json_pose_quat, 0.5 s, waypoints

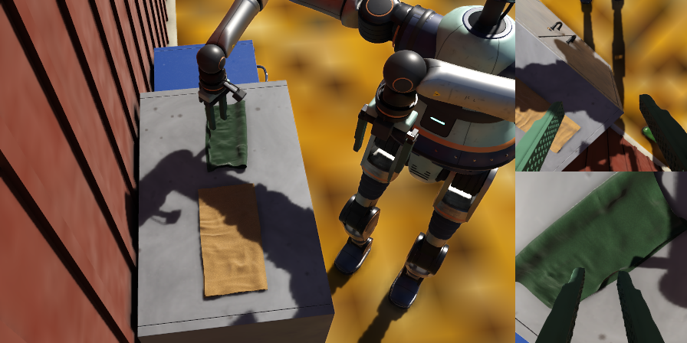R 347 -511 72, -1 0 -100, 100 -7 -1, 34. L 408 -41 344, 0 0 -100, 0 100 0, 80. Camera 1048 127 1178, -46 -33 -82, -58 81 0
{"right": {"position": [0.347, -0.511, 0.072], "rotation": [0.005, -0.731, -0.682, 0.003], "gripper": 0.034}, "left": {"position": [0.408, -0.041, 0.344], "rotation": [0.000, 0.001, -1.000, 0.000], "gripper": 0.080}}

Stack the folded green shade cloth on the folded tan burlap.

{"right": {"position": [0.411, -0.459, 0.056], "rotation": [0.005, -0.506, -0.863, 0.001]}, "left": {"position": [0.409, -0.041, 0.344]}}
